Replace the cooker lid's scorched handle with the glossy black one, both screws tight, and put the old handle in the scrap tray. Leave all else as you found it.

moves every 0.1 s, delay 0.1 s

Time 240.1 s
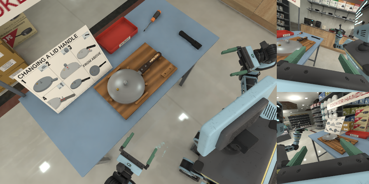C570 R608685352403507479478493597110e682756373 L507697264556507583583497444110e506761197

hold
R500499500 L500499500
R501495500e502495499 L501495500e500493495
R501490499e503490498 L501490499e501487491
R501486499e503487497 L501486499e502483491
R500484499e503484497 L500484500e503480491
R500481500500500500500e504480497 L500480500e503476492
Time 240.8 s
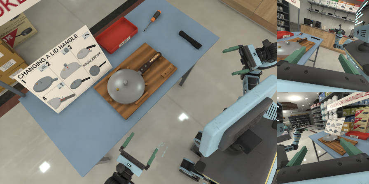C570 R609681352403507479478493597110e683751372 L508693264556507583583497444110e507756194

R501477500e505476498 L500476499e502473493
R501473500e506472500 L500473500500500501500e500471494
R500476500e505475499 L500476500e501474496
R500479500e504478498 L500479500e502477496
R499480500e503480498 L500480500e502478496
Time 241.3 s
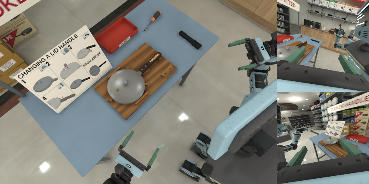C570 R609668352403507479478493597110e686738371 L508680264556507583583498444110e507741191

R500479500e502479499 L500480500e502478497
R500481501e502481498 L500481500e502479497
R500480501e503480498 L500480500e502478497
R500479500e502479499 L500479500e502477497
R500478499e502478499 L500478500e501477497
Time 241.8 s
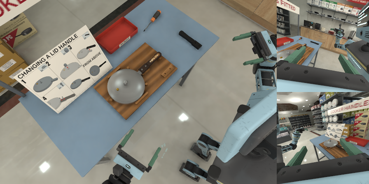C570 R609657352403507479478493597110e687726371 L508668264556507583583498444110e508728189

R500479500e502480499 L499480500e501478498
R500481500e502481499 L500481500e502479498
R500480500e502480499 L500480501e502478498
R500478500501500501500e502478499 L500478500e501476498
R500479500e502479499 L500479500e502478497
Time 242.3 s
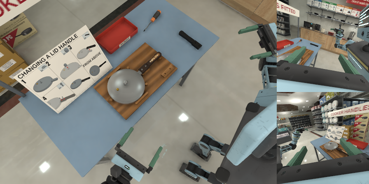C570 R609645352403507479478493597110e688714370 L508657264556507583583498444110e509716188

R500479500e502479499 L500479500e502478497
R500478500e502478499 L500478500e502477498
R501479500e502478499 L500478500e502477498
R501481500e501481498 L500480500e503479497
R500481500e501481498 L501481499e504479497
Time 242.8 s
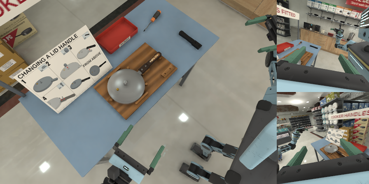C570 R609633352402506479478492597110e689702370 L508644264556507583583498444110e510703187

R500480500e502479498 L501479499501500500500e504477497
R500479499e502479498 L500479500e504476497
R500479499e502479497 L500479500e504475497
R500481500e502480496 L500481500e505475496
R500480501e502480496 L500481500e506474496
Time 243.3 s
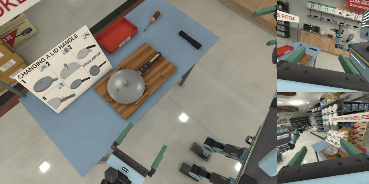C570 R609622351402506479478492597110e690690368 L508633264556506583583499444110e512690185

R500483501e502481495 L499484501e507475496
R499487501e502485493 L499488501499500500500e508478496
R498492501499500499500e503489494 L499492501e507483496
R498496501e503493497 L499497501e504490497
R498500501 L498502501499500499500e501498498
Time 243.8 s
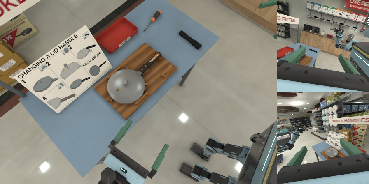C570 R609613352403506479478492597110e691681365 L508625264556507583583498444110e516677183

hold
hold
L501497500
R501499500
hold
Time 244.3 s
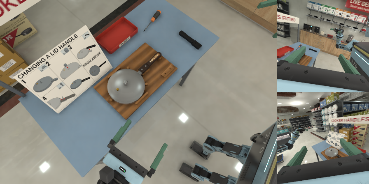C570 R608613352403507479478493597110e692681365 L507626264556507583583497444110e516677182

B504497500
B512492500
B520487500
B527482500
B533478500
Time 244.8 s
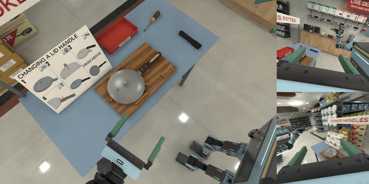C570 R606613359402507479478493597110e690681370 L505625271556507583583497444110e514677187

B539474500
B544471500
B547468499
B550466499
B553465500
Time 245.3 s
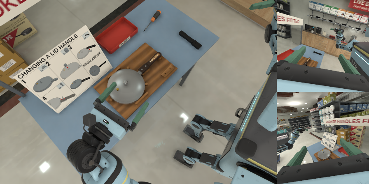C570 R595613385402507479479493597110e680681395 L494626298556507583583497444110e504677212

B554465500
B554464500
B552465500
B549467500
R501499498500500500500 B546469499
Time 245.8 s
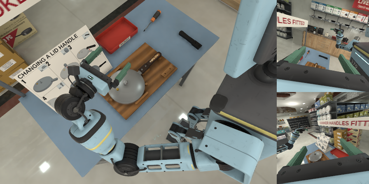C570 R581614419402507479478493597110e667681428 L481626331556507583583497444110e491677246

B541472499
B536476500
B531480500
B524484500
B516489500
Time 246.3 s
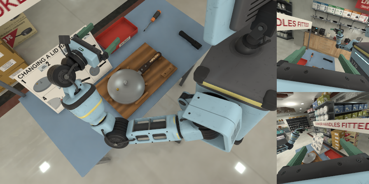C570 R572614442402507479479493597110e657681453 L472626354556507582583497444110e481677270

B509494500
hold
hold
hold
hold
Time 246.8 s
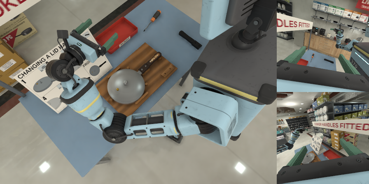C570 R571613445402507479479493597110e655681458 L470625357556507582583497444110e479677276

hold
hold
hold
hold
R496501501497499498500
R490501502493499496500
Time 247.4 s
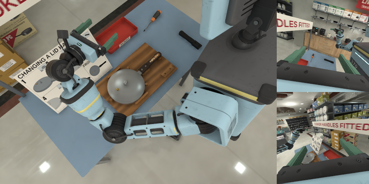C570 R571613445402507479479493597110e655681458 L470625358556507583583497444110e479677276

R482501502487498493500
R476502502482497491500
R473503501481496490500
R473504500481496489500
R473505500481497488500e492476508
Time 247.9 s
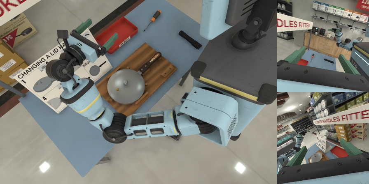C570 R561615446405514471475522594110e658670461 L470625358556507583583497444110e479677276

R472506498482498487500e470493511
R470507494482498486500e458500511
R467509490482497484500e456498509
R463512485480497481500e452494507
R459516480479498477500
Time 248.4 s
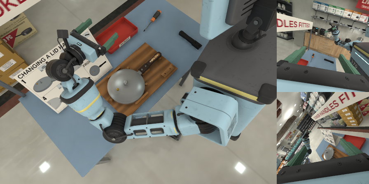C570 R544619444412526459481560578110e642663466 L470625358556507582583497444110e479677276

R459519476481499474500
R462521473483500473500
R466523472486501472500
R470525471489502471500
R474528470491504470500
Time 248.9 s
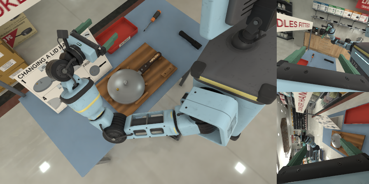C570 R523630431431548445517584551110e615658466 L470625358556507582583497444110e479677276

R478531471494506469500
R483533475498507469500
R488534479502509470483
R493537484505511471500
R497539491508513472460
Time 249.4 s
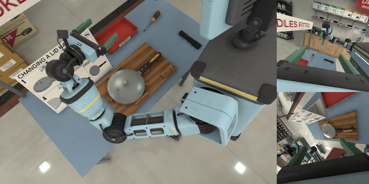C570 R512647417461575446568563538108e594651460 L470625358556507583583497444110e479677276

R501541499511514473467
R505541507514515475500
R507540514515516478500
R509540520517516481500e495489496
R510542527520517483500e499483498
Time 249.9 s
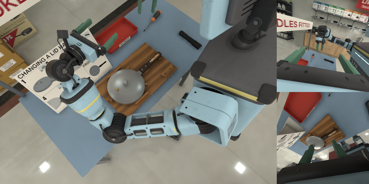C570 R513670418493595471597514522061e585647455 L470625358556507583583497444110e479677276

R511541534522518485500e499483498
R512540538522518488500e499488498
R512538541522517490500e499496499
R511537543522516492500
R511538545522516494500
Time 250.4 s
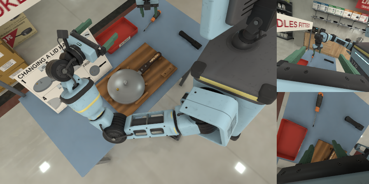C570 R519693437516598509598485486061e584640454 L470625358556507583583497444110e479677276

R511535546523515496500
R511535545523514497500
R510534543522513499500
R509532539520511500500
R507531533516509500500
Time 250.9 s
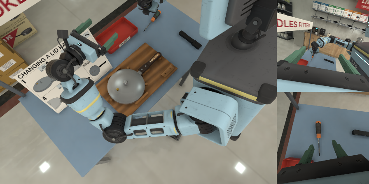C570 R526713462531586541588490453061e582648453 L470625358556507583583497444110e479677276

R504528523511507500500
R503522512506504500500
R501515504503501500500
R500508501
R500504500
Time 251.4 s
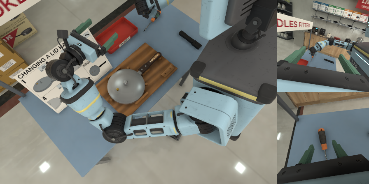C570 R528726473537577553582499443061e579656451 L470625358556507583583497444110e479677276

hold
hold
hold
R500504501
R501508502
R502514503500501500500
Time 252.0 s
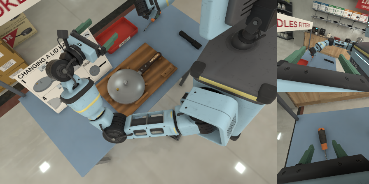C570 R528728474537576553582500443061e579657451 L470625358556507583583497444110e479677276

R502517504
R502519503
R501517503500500500492
R500515501
R500513500500500501487
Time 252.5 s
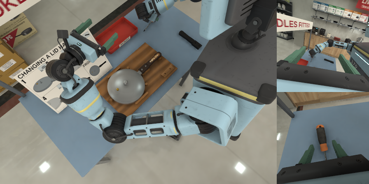C570 R529736475538576552582499442058e578662450 L470625358556507583583497444110e479677276

R500509500
R500506500500500500500
hold
hold
R500500500500500500460
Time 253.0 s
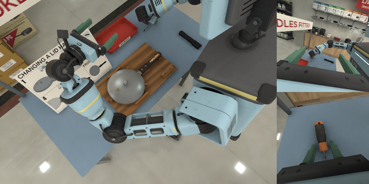C570 R529741475537577552582500442045e578665449 L470625358556507583583497444110e479677276

R500500500500500500460
R500500500500500500469
hold
hold
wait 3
R500497500 L501506501498500502500
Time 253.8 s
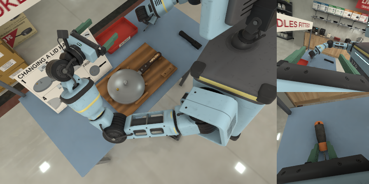C570 R529741475537577552582500442027e578665449 L470625358556507583583497444110e479677276

R500492500 L504514502496500504500
R499485498499499500500 L507525503494500506500
R498479495496496499500 L510536505491500508500
R495475489492492498500 L513545507490500509500
R493473484488488498500e506478506 L516551509489500509460
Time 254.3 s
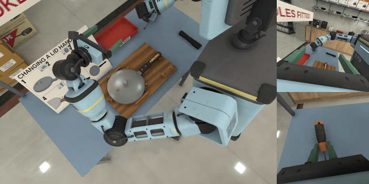C570 R529734474536579551584497446027e579661450 L474639360554522581583500444110e480679273

R490474477484482498500 L518553510490500507460
R488475472482478497500 L518551509491501506460
R488478469481476497500 L516546508492501504468
R486476468481475499500 L514537507494501503500
R486476467481475500500 L510526506496500502500
